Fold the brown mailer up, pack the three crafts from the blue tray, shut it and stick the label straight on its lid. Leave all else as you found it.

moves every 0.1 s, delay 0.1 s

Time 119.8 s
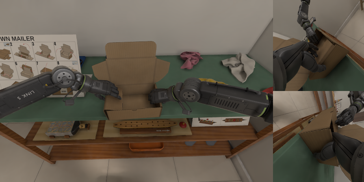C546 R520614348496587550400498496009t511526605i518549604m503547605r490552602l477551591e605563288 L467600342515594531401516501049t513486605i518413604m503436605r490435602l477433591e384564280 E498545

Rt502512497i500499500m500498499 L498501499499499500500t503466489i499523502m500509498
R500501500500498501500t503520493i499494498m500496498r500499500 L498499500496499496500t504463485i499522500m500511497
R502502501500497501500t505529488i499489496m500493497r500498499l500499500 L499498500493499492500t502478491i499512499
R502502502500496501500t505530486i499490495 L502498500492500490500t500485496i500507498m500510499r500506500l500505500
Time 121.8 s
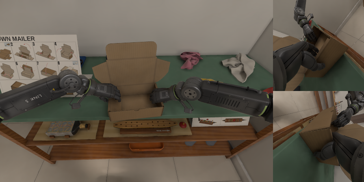C546 R522614349495587550400498493004t511529604i517545603m504546605r490548601l477548591e605562288 L469605343512594531401513497032t513480605i517428605m504443606r490441602l477440591e386565282 E498545

hold
hold
L501506499504496504500t501491498i500501500
L500511497509493506500t502477494i500508500m500503499
L500513498513493508500t504465486i500516499m500507498
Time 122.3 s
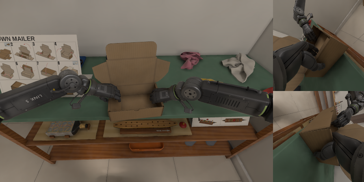C546 R522614349495587550400498493004t511529604i517545603m504546605r490548601l477548591e605562288 L469605343510594532401512497032t513480605i517429605m504443606r490441602l477440591e386565282 E498545

L499513500514495507500t506459478i500520497m500510496
Rr500498500 L500512502512497506500t507463479m500510496
L501510502509498504500t507467482i500510497m500512496r500503500l500503500
Ri500494497l500499500 L501510501505499503500t506469483
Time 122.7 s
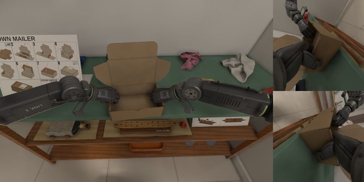C546 R522614349495587550400498493004t511528605i517544603m504545604r490547601l477548591e606563288 L467608344500589546401505491009t511467601i518445604m504446604r490441602l477440591e384565281 E498545

Rr500498499 L499510502
L498509502i499506498
L497509502
Rr500499500 L497509502
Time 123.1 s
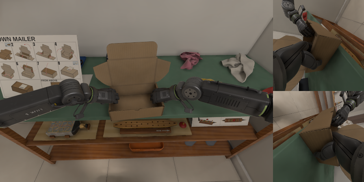C546 R522614350494586550400498493004t511528604i517544603m504545604r490546601l477548591e605563288 L466609344498586550401503490006t510465601i517446603m503447604r490444602l477442591e384566280 E498545

Rl501499500 L497508502
hold
Rr500498499 L499507502
hold
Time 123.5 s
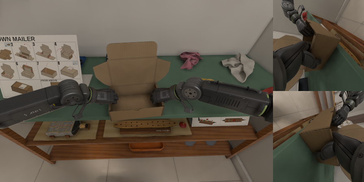C546 R522614350494587550400498493004t511528604i518544603m504545604r490546601l477547591e605563288 L465609344498586550400503491003t510462600i517445603m503446605r490444602l477442591e383566279 E498545

hold
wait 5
L499508502
hold
Lt507476485r500506498
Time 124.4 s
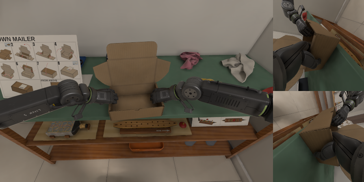C546 R522614350494587550400498493004t511528604i518544603m504545604r489546601l477547591e605563288 L465609344498586550400503491003t510461600i517445603m503445605r490443602l477442591e383566279 E498545

L500509502
hold
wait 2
L501509502500502497500t506482490i500503499m501511496r500504499
L502510502500505493500t505489495i501499501m501508497r500503499
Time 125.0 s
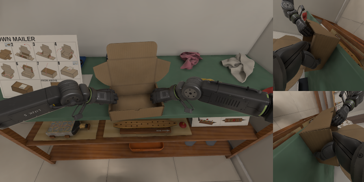C546 R522614350494587550400498492004t511528605i518544603m504545604r489546601l477547591e605563288 L465609344498586550400503491003t509461600i517445603m503445605r489445602l477442591e383566279 E498545

Ri500495498 L502511502500506490500t505492497i501496501m501507498r500502500
L501511502500506490500t505495499i501495502m500505499r500501500
L500509501500504492500t504496499i500494501m500503499r500499500
L500509500t503496499i500495501m500502500
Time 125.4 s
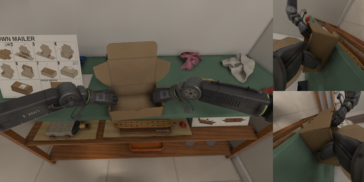C546 R522614349494587550400498493004t511528605i518544603m504545604r489546601l477547591e606562288 L466611344509586551401512496008t510465602i518442604m503447605r489446602l477442591e382567277 E498545

Rt505531485 L500511500t502496499m500501500e500500500
L500512500t502497499i500498500m500499500e501501501
L500513500m500499500
R497503499 L500514500501500501500t503498500i500498500m500502500
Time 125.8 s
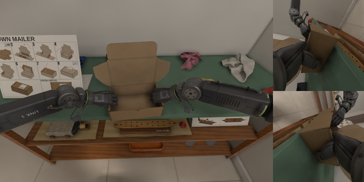C546 R522614349494586550400498493004t511528604i518544603m504545604r489546601l477547591e605563288 L466612344513585550401517498012t511467602i518437605m503448605r489445602l477442591e381567276 E498545

L500514501501499503500
Rr501498499 L500513501501498504500
L500513501501498506500t502495499i500501500m500502499l500502500
L500514501501497506500
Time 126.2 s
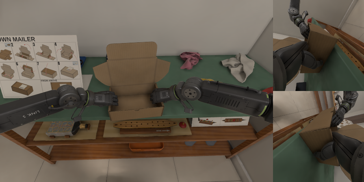C546 R522614350494587550400498493004t511528604i518544603m504545604r490546601l477547591e605563288 L466613344512586549401516497014t512469603i518435605m503449605r489445602l477442591e382567277 E498545

L500514502501497507500
L500514502502497507500
Lm500502500
L500513502502498505500
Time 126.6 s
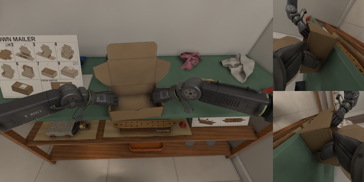C546 R522614350494586550400498492004t511528604i518544603m504545604r490546601l477547591e605563288 L466613344507587549401511495013t511468603i518436605m503449605r489445602l477444592e383567279 E498545

Rr500499500
Li500501500l500501500
hold
Rr500498499
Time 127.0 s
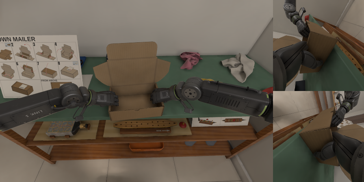C546 R522614350494586550400498493004t511528604i518544603m504545604r490546601l477547591e605563288 L466613344505587548401510494013t511468603i517437605m503449605r489445602l477444592e383567279 E498545

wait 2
R498501499t504527488i499497499m499495497 L499507500t502491498i500502500m501503499
R499500499t504524490i499498499r500499500 L499502499t503488496i500504499m501504498r500501500
R499499499t504523491i499499499m500496497 L499501499
Rt503521492m500497498 L500501500t503487495i500503499m500506498l500501500
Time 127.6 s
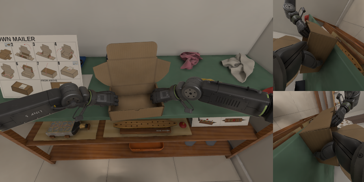C546 R522614349494587550400498492004t511528604i518545603m503545604r490546601l477547591e605563288 L466613344505587548401509493011t511467604i517439605m504449605r489445602l477445592e383567278 E498545

R502499501t503520493i500499500 L503501503i500502500
R506500505500500502500t503519493 L508502508502501502500t502488496r500501500
R511500509500501502500t502518494i500499500m501497499 L513502515502502501500t501488496
R515500513500502501500 L517502520502503501500m500507498l500501500
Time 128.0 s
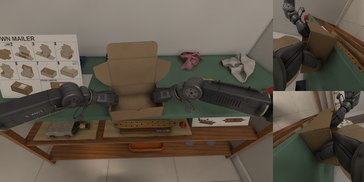C546 R523614350494587550400498492005t511528605i517546604m503546604r490547602l478547592e606562287 L467612344504587549401508494008t513466603i517442604m503449606r489446602l477446592e384567279 E498545

R518500516501503501500 L519502524501503501500
R520500518501503501500t502518494 L521502526501503501500r500501500e523501525
R520500518501503501500 L521502527501503501500
R520500517500503501500 L521502526501503501500
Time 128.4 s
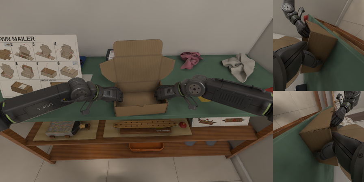C546 R528614354496587550400498495006t511527605i517546604m504546605r490546602l478547592e607562286 L472612351505587549400508497008t512467604i517442604m503449606r489447602l477447592e389568285 E498545

R517500515500503501500 L518502522
R513500512 L515502518501502500500r500501500
R508500508501501501500t502517494 L510502512t500488495
hold
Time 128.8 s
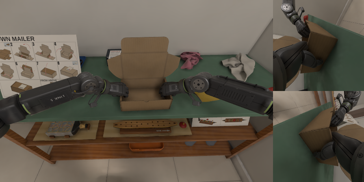C546 R534614360497587550400497499006t511527605i517546604m504546605r490546602l478547592e607563286 L478612358507587549400507501008t512466604i517442604m503449606r489447602l477447592e396568291 E498545

Lm500507497
hold
hold
Lm501507497
Rt501509498i501500500m500498500r500499500 Lt500494498m501504499
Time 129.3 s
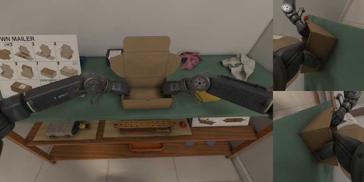C546 R536614361498587550400497500006t511527605i517546604m504546605r490547602l478547592e607563285 L480612359508587549400508501008t512467604i517442604m504449606r489448602l477447592e397569292 E498545

R498499498t501500500i500499500m500499500r500499500 L500501500t501500500m499500500
Rt500499500i500501500m500501500r500501500l500501500 Lt500501500i500499500m499499500r500499500l500499500
R499498499t500499500i499502500m500502500r500502500l500502500 L499500500t500501500i500498500m499498500r500498500l500498500
R499496499t500499499i500504500m500503499r500504500l500503500 L499498500t500502500i500497500m500498500r500497500l500497500
R500492499t500499499i500504500m500504500r500504500l500504500 L499494500t500503500i500496500m500497500r500496500l500496500
R500482499t501494499i500510501m500511500r500509500l499510500 L500484500t500512500i500491501m501490499r500491500l500492500
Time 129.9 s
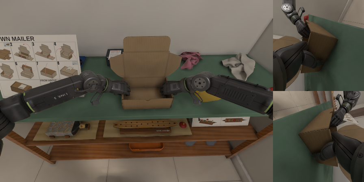C546 R535614361497586550400497499011t511524605i517547604m504547605r490548602l478549591e607563285 L480612359508587549400508501012t512469604i517441604m502447606r489446602l477445592e397568292 E498545

R500467499t501488499i500515501m500515500r500511500l499515501 L500470499t500516500i500487501m501488499r500489500l500489500
R501452498499501500500t501490500i500514501m500514500r500510500e504479499 L499456498t500514500i500491500r500492500
R504440496497503501500r500510500l500510500 L496445497i500496500
R515437488491509503500 L487445490498499499500t500504500i500501500l500498500
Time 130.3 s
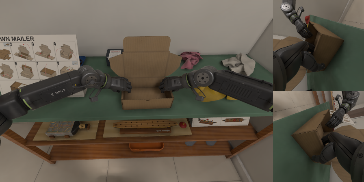C546 R535605360497586550400497499034t512515604i517561605m504561605r490559602l477563592e608559285 L480605359507587550400507501038t512483604i517429605m503436606r489435602l477434592e396565292 E498545

R531441478481517507500 L472452479495497496500i500503500
R547448467472524510500 L458462468493496494500i500504500
R557454461466529512500t501501500 L447471460491495492500i500505500
R561459457463532514500 L442478456489495492500
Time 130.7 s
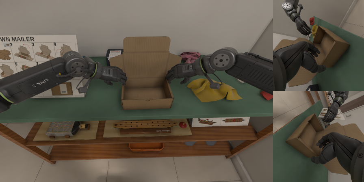C546 R543587355498593536402492515040t512512604i517565605m504565605r490566602l477567592e613552279 L473589354509588547401511498041t512486604i517431605m503434606r489434602l477432592e390559288 E498545

R564462456462534514500 L439481454488495492500
R566463453465536515500 L439482454488495491500
R568465448469538516500 L439483454488495491500
R569467441475542517500 L441483455489495491500
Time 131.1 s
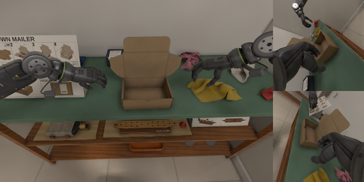C546 R563575340489599500416491553039t513513604i517565605m504565605r490566602l477568592e621548265 L454582340514592537402519491040t512487604i517434605m503434606r489434602l477432592e376556270 E498545

R570471436482545516500e515504411 L444484457489496492500
R569474432488547515500e507509400 L455487466491497494500
R568477430493549514500e494514397 L472492479494498496500
R566479429496550513500e484511396 L486496490
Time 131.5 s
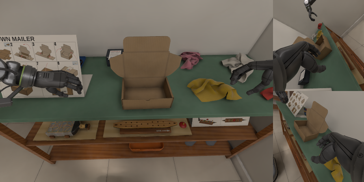C546 R584564321468594489451494587039t513513604i517565605m504565605r490566602l477568592e626548238 L437577327521594528405526484040t512487604i517434605m503434606r489434602l477432592e369552251 E498545

R565480428497551513500e472505397
R565480428498551512500e461493402 Le500499500
R564479427498550511500e454487412 L499500499
R560479430498548510500e452488425
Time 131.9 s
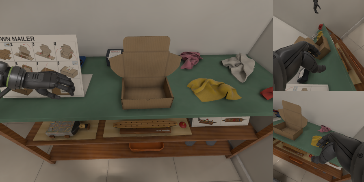C546 R605557300453588508505494600039t513513604i517565605m504565605r490566602l477568592e619551205 L433576325523594525406527482040t512487604i517434605m503434606r489434602l477432592e368551247 E498545

R555481436498544509500e458495444
R543485450499535507500e467499461
R527491469
hold
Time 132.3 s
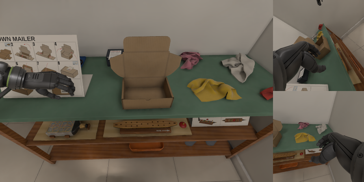C546 R622551280453583531552498585039t513513604i517565605m504565605r490566602l477568592e605549185 L434576325523594525406527482040t512487604i517434605m503434606r489434602l477432592e368551248 E498545

hold
hold
hold
R500500499
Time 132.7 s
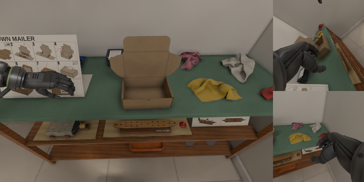C546 R626550277455582534559499581039t513513604i517565605m504565605r490566602l477568592e603548182 L434576325522594525405527482040t512487604i517434605m503434606r489434602l477432592e368551248 E498545

hold
R500500499
R501501499
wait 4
B501502502
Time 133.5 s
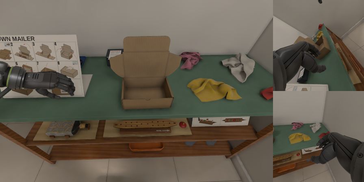C546 R626550276455582534559499581039t513513604i517565605m504565605r490566602l477568592e603548182 L434576325522594525405527482040t512487604i517434605m503434606r489434602l477432592e368551248 E498545

B503509510
R499499500 B507518521
B510528532
B513537542
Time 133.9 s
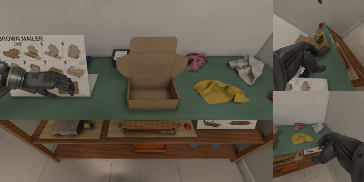C546 R626551277454582534559499581039t513513604i517565605m504565605r490566602l477568592e603549181 L433576325522594526405527482040t512487604i517434605m503434606r489434602l477432592e368551249 E498545

B515546551
B518553558
B519558565
R498499500500501500500 B520562570
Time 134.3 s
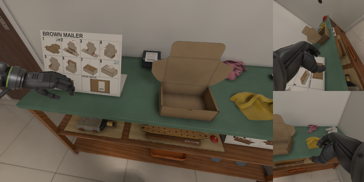C546 R626550277454582534559499581039t513513604i517565605m504565605r490566602l477568592e605548179 L433576325522594525405527482040t512487604i517434605m503434606r489434602l477432592e371551249 E498545

R499499499 B521565573
B521566574
R499499498500500500500 B521566573
B520564571
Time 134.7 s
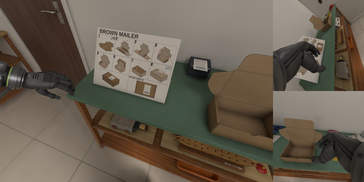C546 R626550276455582534560500580039t513513604i517565605m504565605r490566602l477568592e605548177 L434576325522594525405527482040t512487604i517434605m503434606r489434602l477432592e372551249 E498545

B519560567
B518555562
B516548554
B514540545
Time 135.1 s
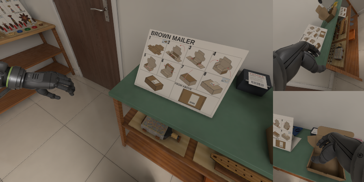C546 R626550276455582534560500580039t513513604i517565605m504565605r490566602l477568592e605548179 L434576325523594525406528482040t512487604i517434605m503434606r489434602l477432592e372551249 E498545

B511532536
B508522526
B504512514
B505502508
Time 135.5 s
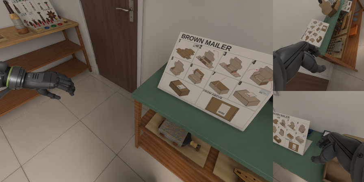C546 R626550276455582534560499580039t513513604i517565605m504565605r490566602l477568592e604548181 L434576325523594525406528482040t512487604i517434605m503434606r489434602l477432592e370551248 E498545

B513492517
R502501501 B526482533
B534477544
B535477544
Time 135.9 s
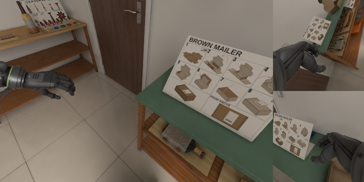C545 R626550277455582535560499580039t513513604i517565605m504565605r490566602l477568592e602549180 L434576326523594526406528482040t512487604i517434605m503434606r489434602l477432592e368552250 E498545

B526483534
B512492516
hold
hold
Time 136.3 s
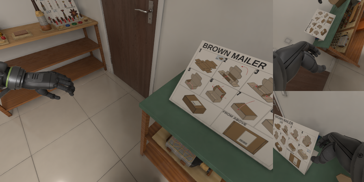C546 R626551276454582534560500580039t513513604i517565605m504565605r490566602l477568592e602548180 L433576324522594525405527482040t512487604i517434605m503434606r489434602l477432592e367551245 E498545

hold
hold
hold
hold
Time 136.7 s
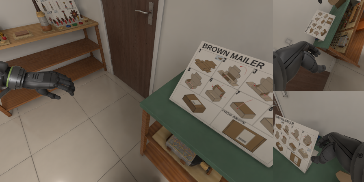C546 R626550276454582534560500580039t513513604i517565605m504565605r490566602l477568592e603548182 L434576325522594525405527482040t512487604i517434605m503434606r489434602l477432592e368551247 E498545

hold
E498500
E483499
E455497
